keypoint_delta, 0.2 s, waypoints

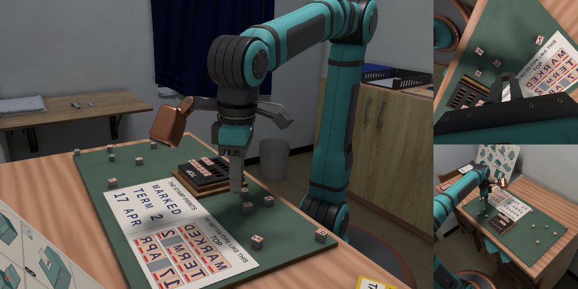R 37 318 629, 0 100 0, -22 0 -98, 15. Camera 404, 0 36 93, 100 0 0

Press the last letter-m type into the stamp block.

R482499563478500481520499519
